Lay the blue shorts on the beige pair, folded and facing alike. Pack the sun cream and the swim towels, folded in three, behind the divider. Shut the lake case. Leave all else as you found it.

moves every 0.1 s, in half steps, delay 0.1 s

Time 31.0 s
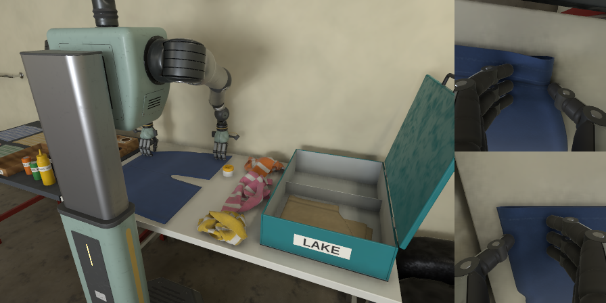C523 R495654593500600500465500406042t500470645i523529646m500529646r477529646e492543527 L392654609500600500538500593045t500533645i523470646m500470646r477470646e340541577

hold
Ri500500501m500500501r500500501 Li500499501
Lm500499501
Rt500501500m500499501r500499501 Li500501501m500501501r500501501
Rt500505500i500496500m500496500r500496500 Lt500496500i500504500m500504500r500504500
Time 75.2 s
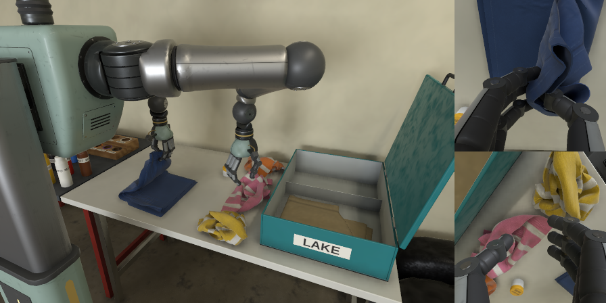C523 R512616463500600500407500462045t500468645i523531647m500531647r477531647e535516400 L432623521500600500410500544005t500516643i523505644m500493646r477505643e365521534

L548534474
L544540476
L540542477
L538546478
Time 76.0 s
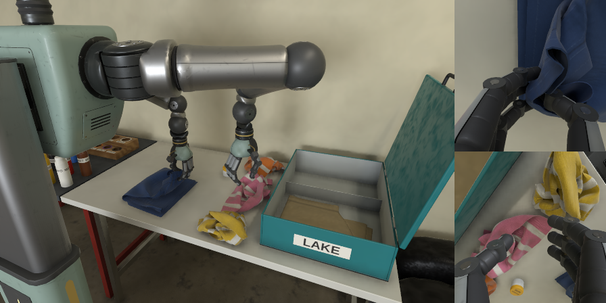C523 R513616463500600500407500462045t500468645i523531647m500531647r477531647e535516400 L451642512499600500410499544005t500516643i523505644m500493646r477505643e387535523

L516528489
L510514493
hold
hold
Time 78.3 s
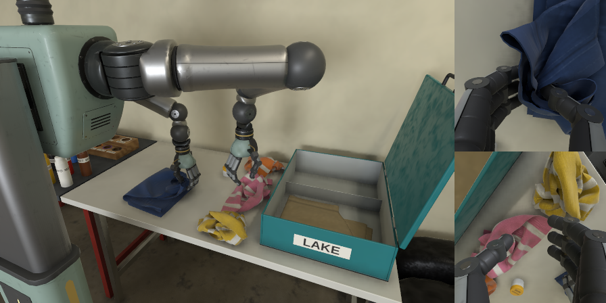C523 R512616463500600500407500462045t500468645i523531647m500531647r477531647e535516400 L455650510506600497410507544030t500526644i523480647m500478647r477479647e387541520

L496498501498500497500t500516500i500489500m500490500r500490500
Lt500512500m500497500
Lt500507500r500498500
hold
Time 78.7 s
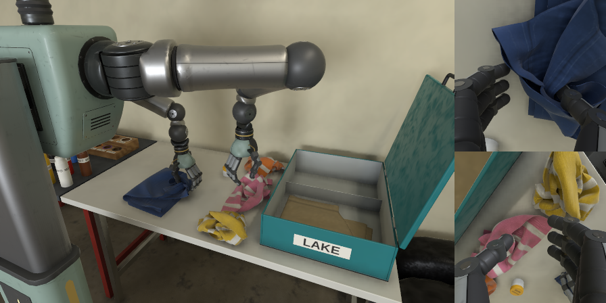C523 R513616463500600500407500462045t500468645i523531647m500531647r477531647e535516400 L455650510509600496411510544061t500543645i523465647m500464647r477465647e385542522

Lt500501500
Lt500498500
Lt500497500
Lt500496500
Lt500495500
Lt500495500
Lt500495500
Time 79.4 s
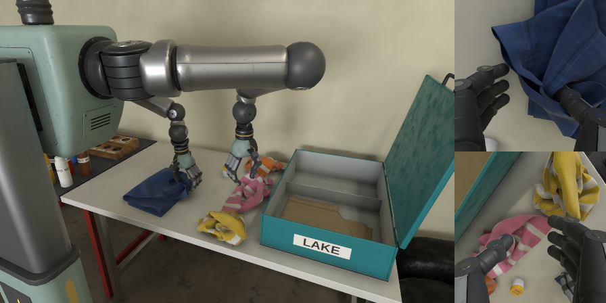C523 R512616463500600500407500462045t500468645i523531647m500531647r477531647e535516400 L455650510508600496411510544058t500540645i523465647m500464647r477465647e385542522

hold
Lt500497500
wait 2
L507500495498500497500
L515502490497500492500
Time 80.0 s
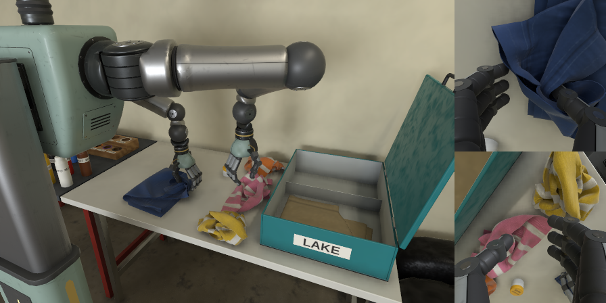C523 R512616463500600500407500462045t500468645i523531647m500531647r477531647e535516400 L455650510509600496411510544054t500536645i523465647m500464647r477465647e385542522

L521504485
L527502483
L532500480t500500501
L531500481
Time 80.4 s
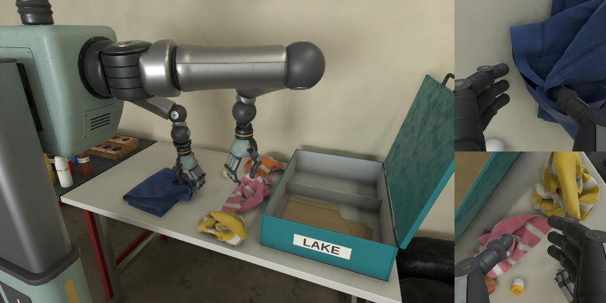C523 R512616463500600500407500462045t500468645i523531647m500531647r477531647e535516400 L460651508512599494411513543054t500536645i523465647m500464647r477465647e387543520

L531500481499500498500
L532500480t500499500
L531500481t500499499
L532500483
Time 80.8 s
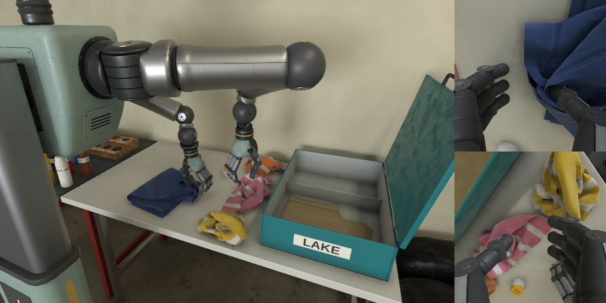C523 R513616463500600500407500462045t500468645i523531647m500531647r477531647e535516400 L467651504512599494411513543056t500538646i523465647m500464647r477465647e394544514

L532500483
L532500480
L531496481
L529490482t500498500
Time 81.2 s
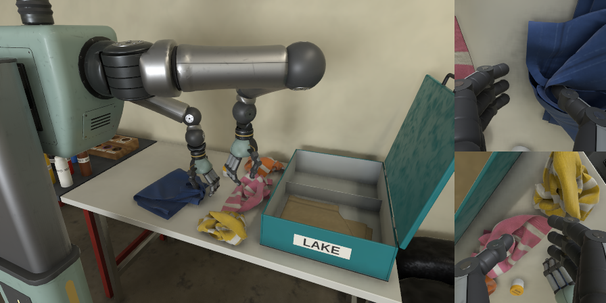C523 R513616463500600500407500462045t500468645i523531647m500531647r477531647e535516400 L475651500512599494411513543056t500538645i523465647m500464647r477465647e401545508

L517478486
L503468493e508476504
L494462499e502472513
L492460499e498480514
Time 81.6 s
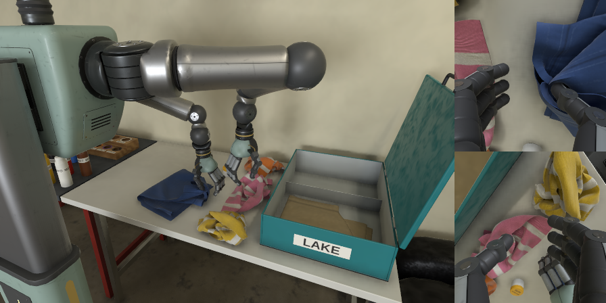C523 R513616463500600500407500462045t500468645i523531647m500531647r477531647e535516400 L479647497512599494411513543055t500537645i523465647m500464647r477465647e404543505

L490462497t500501500
L493466497
L496472498
L496478498
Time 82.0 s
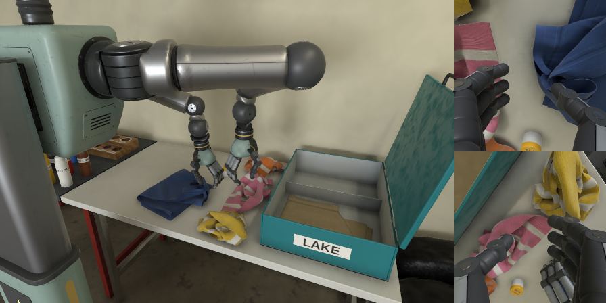C523 R512616463500600500407500462045t500468645i523531647m500531647r477531647e535516400 L478639497512599494411514543055t500537645i523465647m500464647r477465647e402538509

L494486499
hold
hold
hold
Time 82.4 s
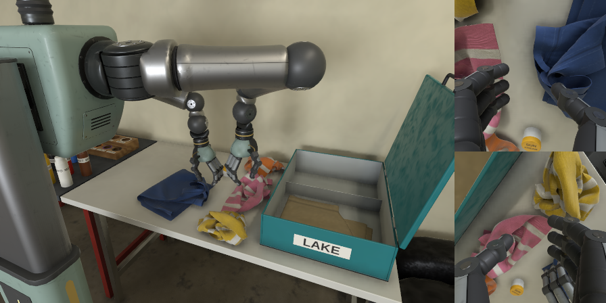C523 R513616463500600500407500462045t500468645i523531647m500531647r477531647e535516400 L478637497512599494411514543055t500537645i523465647m500464647r477465647e402537510

L491498501501510502500t500496500i500504500m500504500r500504500
L482498505501520502500t500493500i500507500m500507500r500507500
L476498507503528500500t500490500i500510500m500510500r500510500
L471498511504532502500t500488500i500512500m500511500r500511500
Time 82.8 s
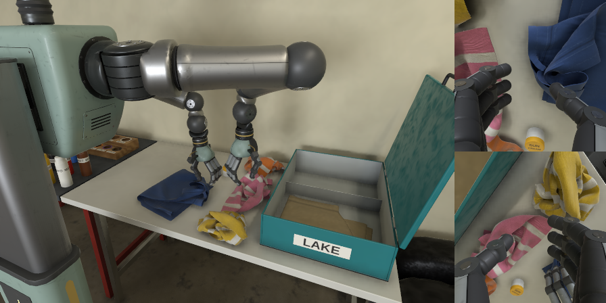C523 R513616463500600500407500462045t500468645i523531647m500531647r477531647e535516400 L476637498511599493416513552047t500534645i523469647m500468647r477469647e401536511

L469496512504534502500t500488500i500512500m500512500r500512500
L469496512504534502500t500497499i500502499m500502499r500502499
L469498512504536502500t500490497i500506498m500505498r500506498
L471496511504536502500t500498500i500503500m500502500r500503500
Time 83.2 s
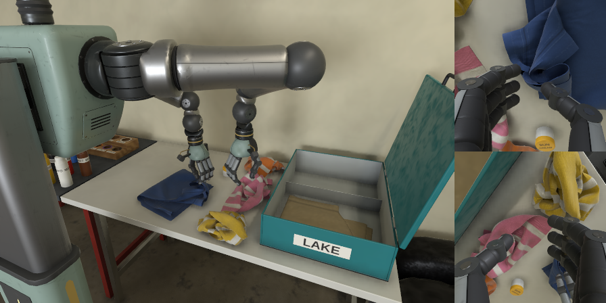C523 R512616463500600500407500462045t500468645i523531647m500531647r477531647e535516400 L470636500508600494432509573028t500524645i523479646m500478646r477479646e399533514

L469496512504536502500t500497501m500503501e494478509
L469498512504534502500t500498501i500502501m500503501r500502501
L469498512504534502500t500495498i500503499m500502499r500502499
L469496512504536502500t500487495i500507498m500506498r500507498
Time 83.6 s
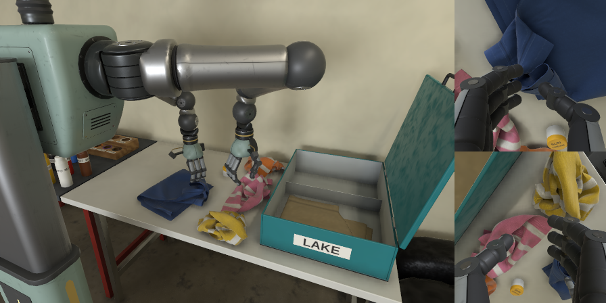C523 R513616463500600500407500462045t500468645i523531647m500531647r477531647e535516400 L463636503505600495454506589020t500520645i523482647m500482647r477482647e396529517

L471496511504536502500t500499500i500501500m500501500r500501500
L470498509504536502500t500496500i500502500m500503500r500502500
L469498512504534502500t500506503i500497501m500499501r500497501
L471498511504534502500m500499501
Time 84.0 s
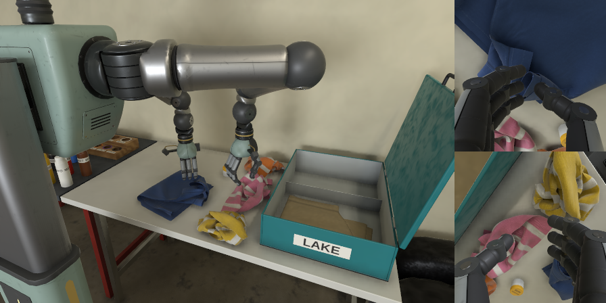C523 R513616463500600500407500462045t500468645i523531647m500531647r477531647e535516400 L457636506502600497480503598012t500514643i523486646m500485646r477485646e394525519

L472502510504536502500
L474504508504536502500
L473510507504534502500t500501500e498490501
L475516506503534500500e500490500
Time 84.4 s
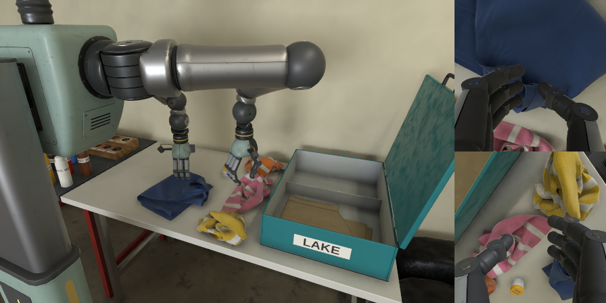C523 R512616463500600500407500462045t500468645i523531647m500531647r477531647e535516400 L452637508500600500507500600017t500518645i523484646m500483647r477483646e392522521

L476526507500536500500
L476534504500536500500
L478542503500534500500e496528501
L484540502500530500500e497538500
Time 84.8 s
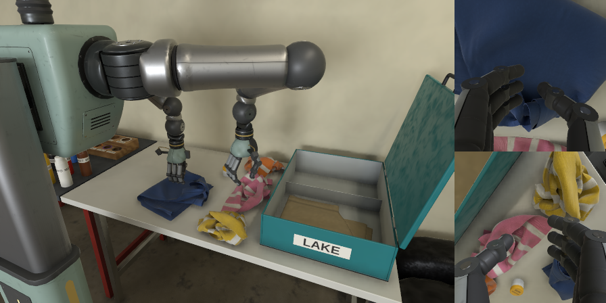C523 R512616463500600500407500462045t500468645i523531647m500531647r477531647e535516400 L447643509500600500534500594017t500519645i523483646m500483647r477483646e392522521

L488532501500524500500e494530499
L490524500502520499500e493526500
L492514499
L494502499500502500500
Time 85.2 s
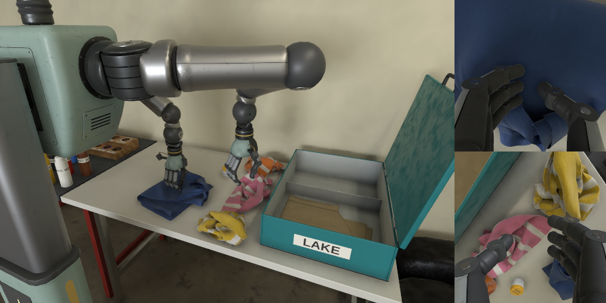C523 R513616463500600500407500462045t500468645i523531647m500531647r477531647e535516400 L444650510500600500550500587017t500519645i523483646m500483647r477483646e390528521

L497498500
hold
L500500497t500502500i500498500m500498500r500498500
L508500494t500505500i500494500m500494500r500495500
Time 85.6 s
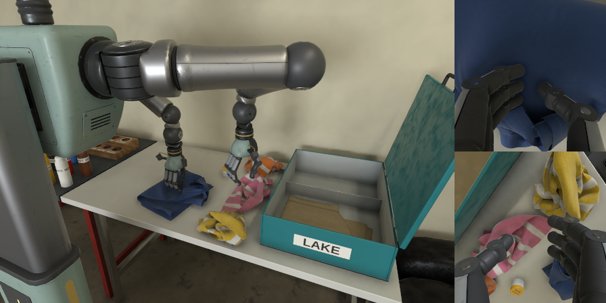C523 R513616463500600500407500462045t500468645i523531647m500531647r477531647e535516400 L444651510500600500550500587017t500519645i523483646m500483647r477483646e390529522

L518500490t500509500i500491500m500491500r500492500
L522502487t500511500i500489500m500489500r500489500
L521502488t500512500i500488500m500489500r500488500e514520485
L516500491t500512500i500488500m500488500r500488500e508522490
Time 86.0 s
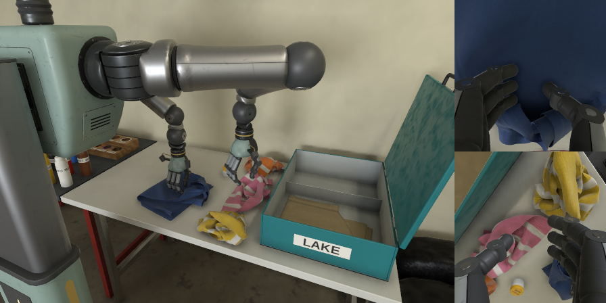C523 R513616463500600500407500462045t500468645i523531647m500531647r477531647e535516400 L449651508500600500550500587036t500527645i523474647m500474647r477474646e393530519

L508500494t500513500i500488500m500488500r500488500e503516493
L507498495t500513500i500488500m500488500r500488500e507510493
L508498494t500513500i500488500m500488500r500488500
L507498493t500514500i500488500m500488500r500488500
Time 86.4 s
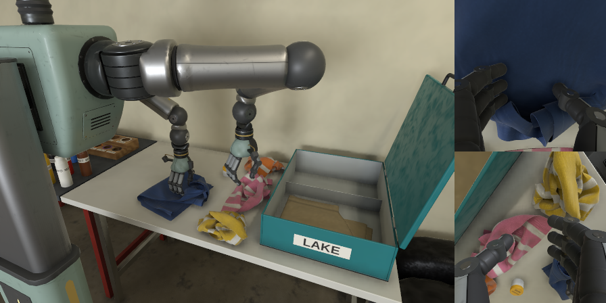C523 R512616463500600500407500462045t500468645i523531647m500531647r477531647e535516400 L452651507500600500550500587063t500541645i523460647m500460647r477460647e394534518

L508498494t500517499i500488500m500488500r500488500
L508498494t500514500i500488500m500488500r500488500
L508498494t500512500i500488500m500488500r500488500
L508498494t500510500i500488500m500488500r500488500
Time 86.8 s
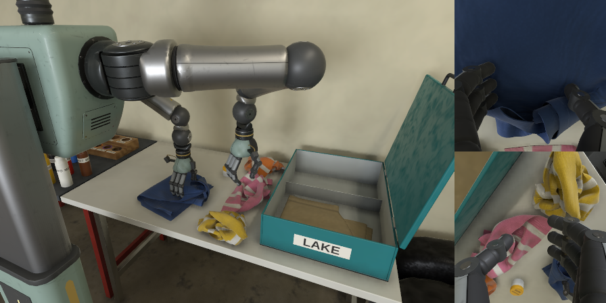C523 R513616463500600500407500462045t500468645i523531647m500531647r477531647e535516400 L454651506500600500550500587093t500557645i523445647m500446647r477445647e396534516

L508498494t500511500i500489500m500488500r500489500
L508496494t500512500i500489500m500490500r500491500
L508496494i500490500m500492500r500490500e504510492
L507496495t500505501m500494500e503514493
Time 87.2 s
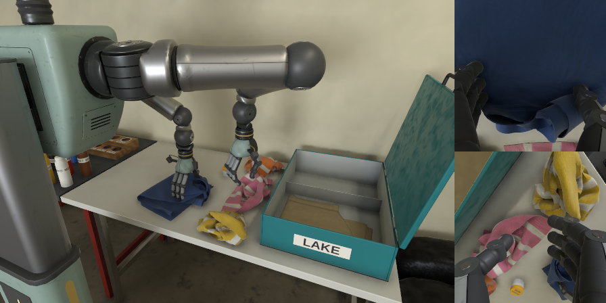C523 R513616463500600500407500462045t500468645i523531647m500531647r477531647e535516400 L456651505500600500550500587121t500569645i523431647m500431647r477432647e398535514

L507496495t500504500i500497500r500495500e504514492
L508496494t500504500
L507498493
L508496494
